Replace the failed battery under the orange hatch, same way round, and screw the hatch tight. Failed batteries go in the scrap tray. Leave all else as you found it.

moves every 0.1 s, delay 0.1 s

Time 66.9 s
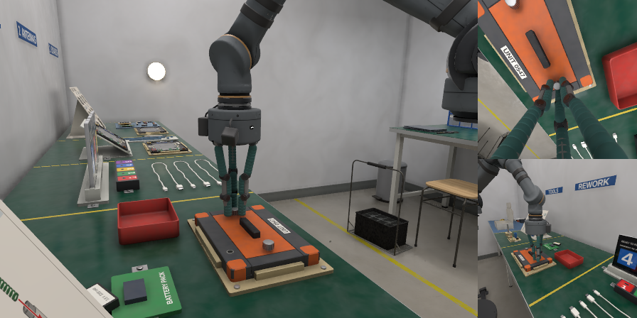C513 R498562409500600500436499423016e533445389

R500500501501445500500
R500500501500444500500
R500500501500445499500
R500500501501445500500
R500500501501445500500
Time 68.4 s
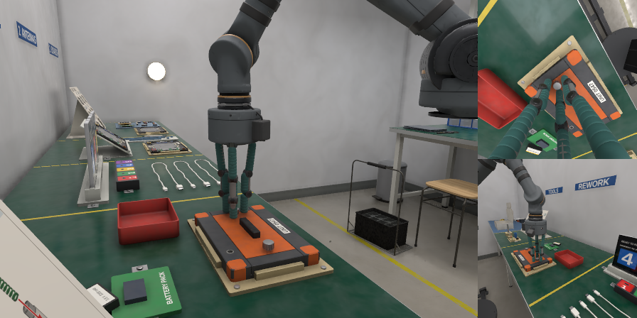C513 R498562409500600500591500541027e533443395

R500500500500523500500e499501494
R500500500500544500500
R500500499501554500500
R500500500501556500500
R500501501500555500500
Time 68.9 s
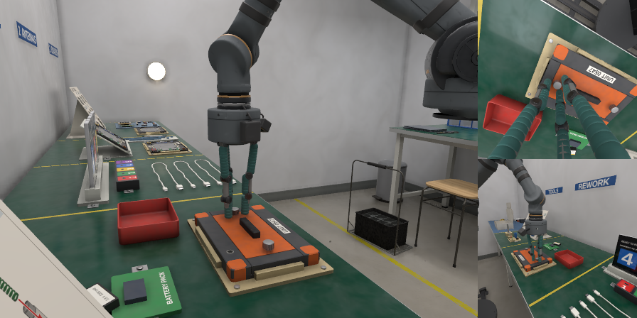C513 R498562409500600500597500477027e533443392

R500501500500555500500
R500500500500555500500
R500499500500555500500
R500500500500555501500
R500500500500555500500
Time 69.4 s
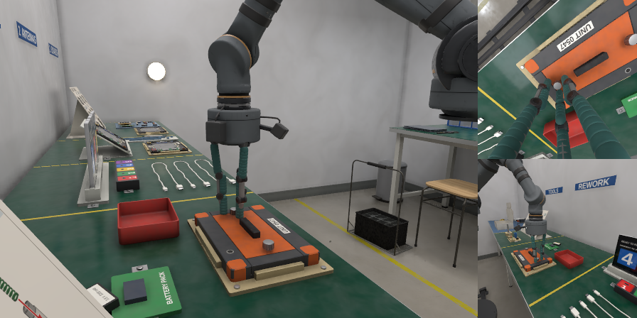C513 R498562409500600500529500404027e533444390

R500500500500555500500
R500500500501555500500
R500500500501556500500
R500500500500555500500
R500500500500555500500
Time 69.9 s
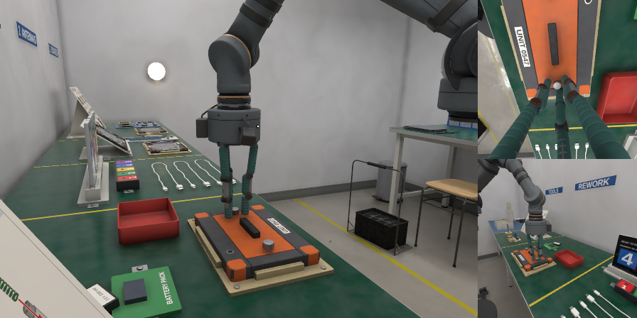C513 R498562409500600500431500427027e533446388

R500500500500555501500
R500500500500556501500
R500500500500556500500
R500500500500555500500
R500500500500555500500
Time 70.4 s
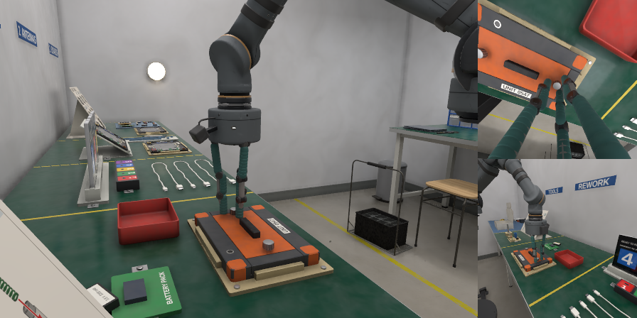C513 R498562409500600499403500524027e534447386

R500500500500555500500
R500500500501555500500e503505492
R500500500501555500500
R501500499500555500500
R500500500500555500500
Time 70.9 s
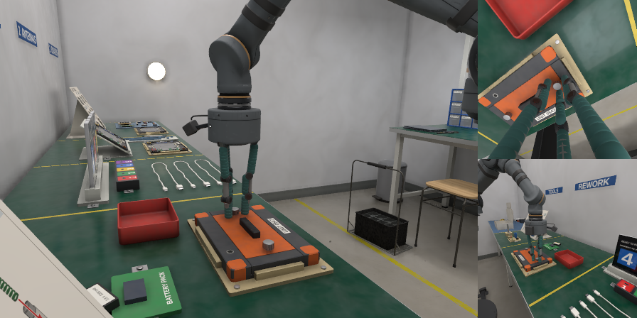C513 R498562409500600500471500596027e535450383

R500500501500551500500
R500500500500532500500
hold
hold
hold
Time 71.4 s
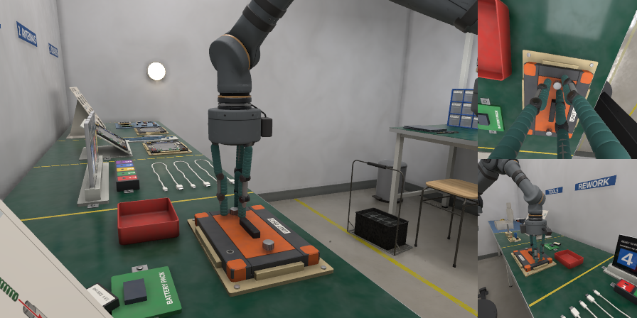C513 R498562409500600500531500595027e536451383

R500500500500500500479
hold
hold
hold
hold
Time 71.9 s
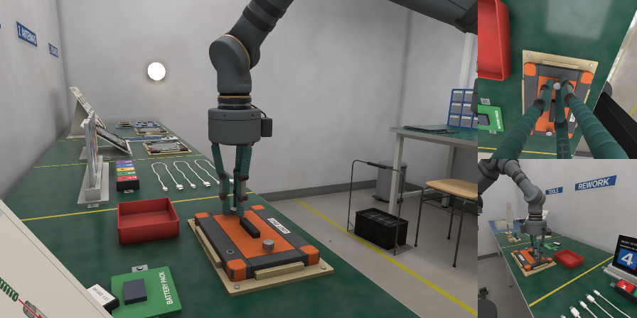C513 R498562409500600500531500595017e535451383

hold
hold
hold
R500500500500487500500
R500500500500465500500
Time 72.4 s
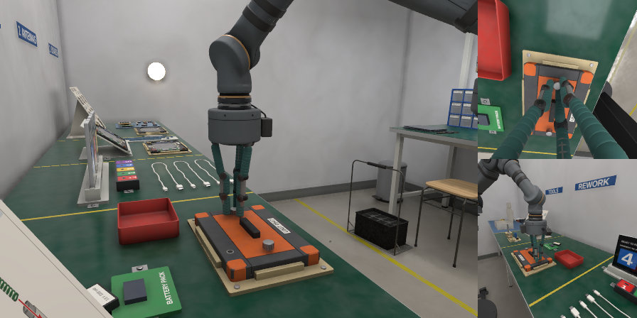C513 R498562409500600500523500597016e535451383

R500500500500450500500
R500500500500445500500
R500500500500445500500
R500500500500445500500
R500500500500445500500
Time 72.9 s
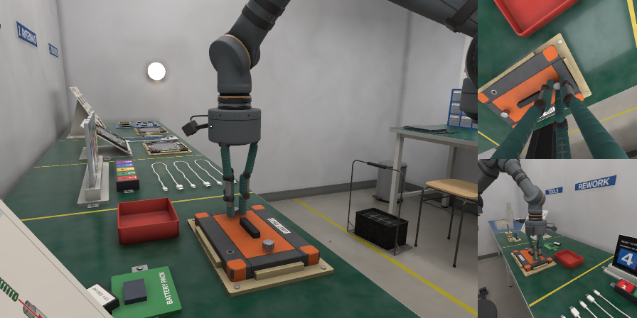C513 R498562409500600500431500572016e534448385

R500500500500445500500
R500500500500445500500
R500500500500445500500
R500500500500445500500
R500500500501444500500
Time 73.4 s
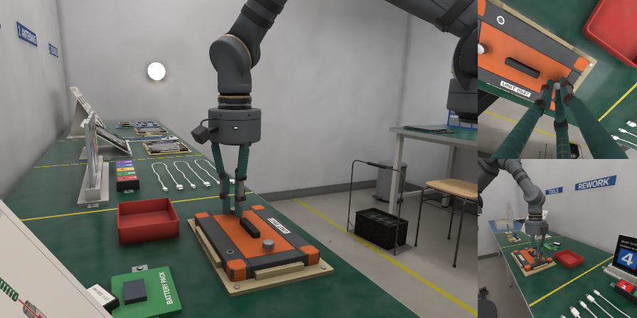C513 R498562409500600500403500476016e534446387

R500500500501444500500
R500500500500445499500
R500500500500445499500
R500500500500445500500e500499501
R500500500500445500500
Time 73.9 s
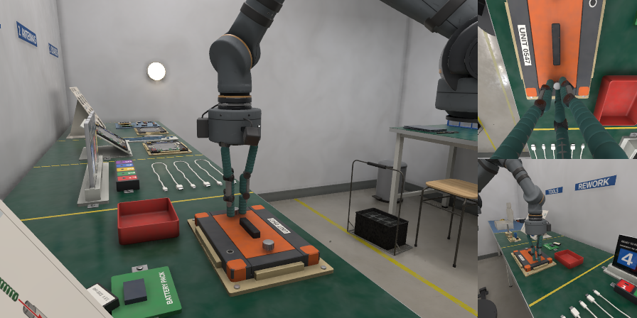C513 R498562409500600500472499404016e533445389

R500500500501444499500
R500500500501444500500
R500500500500445500500
R500500500500445499500
R500500500500444500500
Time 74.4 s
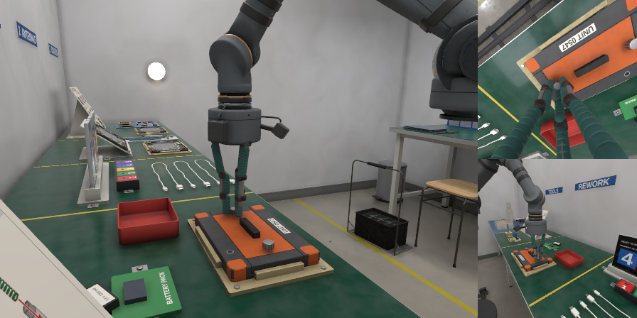C513 R498562409500600500569500428016e533444391

R500501500500445500500
R500501500501445500500
R500501500501445500500
R500501500500445499500
R500500501500458499500
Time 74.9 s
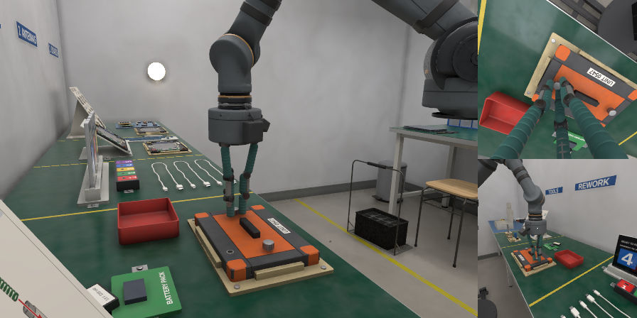C513 R498562409500600500597500524016e533443394

R500498501500479500500
hold
hold
hold
R500500500500500500516
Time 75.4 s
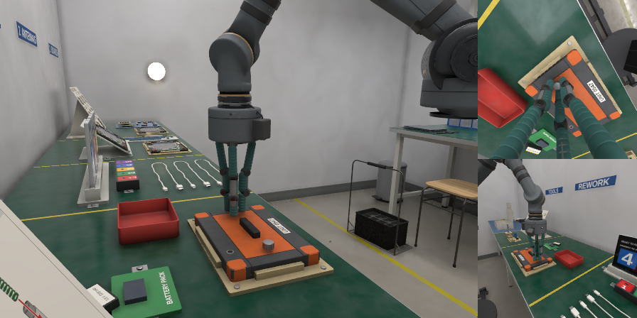C513 R498561409500600500591500541016e533442394

hold
hold
hold
R500498500500500500510
R500490498
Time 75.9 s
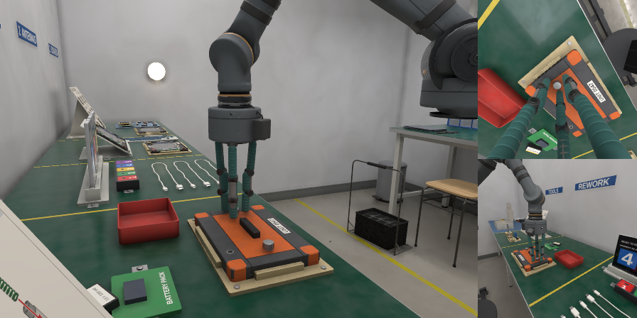C513 R498561409500600500591500541036e533442394

R502484493500501500500
R507487479500502500500
R511494465499503500500
R511499462499504499500
R510501468
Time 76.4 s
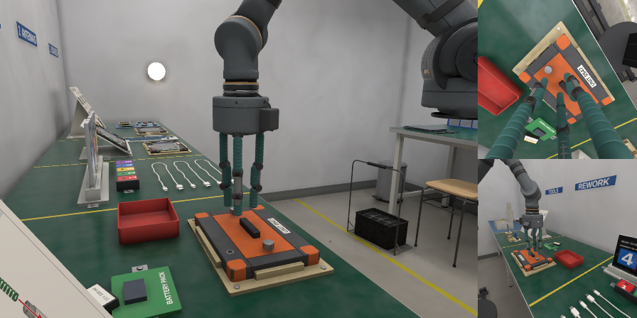C513 R501556396500600500593500537042e537436386

R507505479500502500500
R504510489
R502513496
R500513499
R500508500
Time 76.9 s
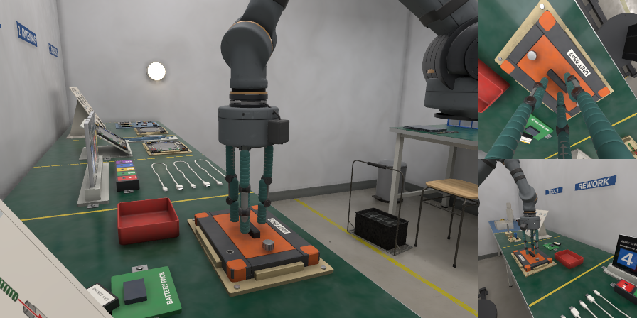C513 R504561390500600500593500536042e535438382

hold
hold
R500500501500500500468
hold
R500500500
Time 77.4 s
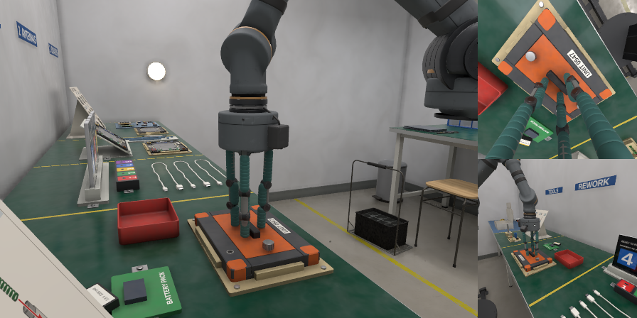C513 R503562390500600500593500536034e535438382

hold
hold
hold
hold
hold
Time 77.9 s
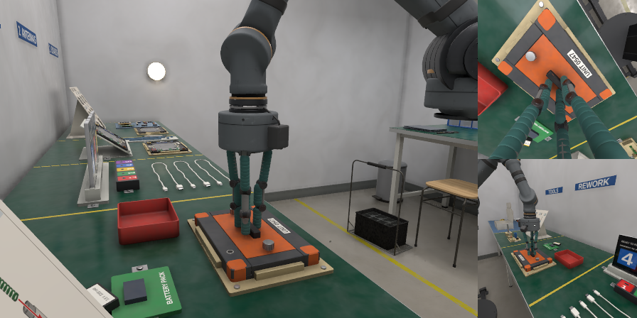C513 R504562390500600500593500536022e535438382

hold
hold
R500498500
R500495500
R500493500
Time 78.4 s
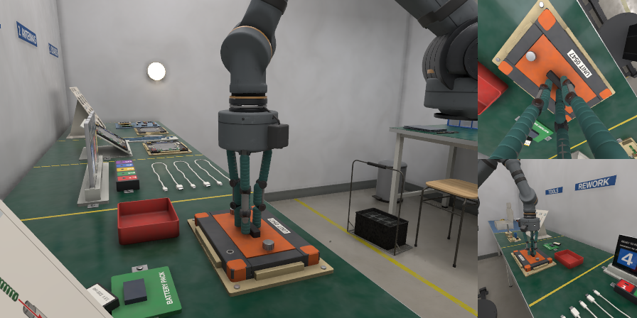C513 R504561390500600500593500536022e535438382

R500492500
R500489500
R500488500
R500492500
R500497500
